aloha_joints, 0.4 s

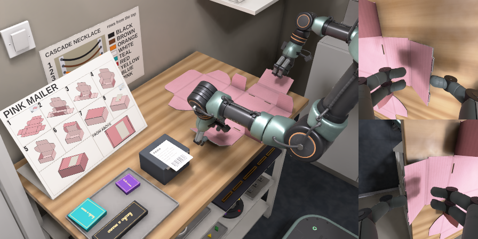R joints 9 11 81 32 -84 -94, 493 -227 50, 12 36 -93, -4 93 35, 38, tips 0 -27 128, 12 28 130, -12 28 131. L joints 9 10 81 30 -84 -94, 493 222 49, 11 -35 -93, 5 94 -35, 38, tips 0 28 128, 12 -27 131, -12 -28 131. Torso joints 854. Base. Camera -62 987 927, 51 -56 -65, -75 -66 -1
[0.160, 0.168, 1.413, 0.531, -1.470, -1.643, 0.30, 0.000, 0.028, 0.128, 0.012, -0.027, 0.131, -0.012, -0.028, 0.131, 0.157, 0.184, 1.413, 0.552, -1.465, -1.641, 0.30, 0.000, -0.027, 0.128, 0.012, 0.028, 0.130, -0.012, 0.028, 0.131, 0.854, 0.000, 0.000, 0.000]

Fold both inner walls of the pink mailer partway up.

[0.087, 0.084, 1.550, 0.398, -1.424, -1.618, 0.27, 0.000, 0.024, 0.130, 0.012, -0.028, 0.131, -0.012, -0.028, 0.131, 0.086, 0.103, 1.550, 0.425, -1.420, -1.615, 0.27, 0.000, -0.024, 0.130, 0.012, 0.028, 0.130, -0.012, 0.028, 0.131, 0.853, 0.000, 0.000, 0.000]
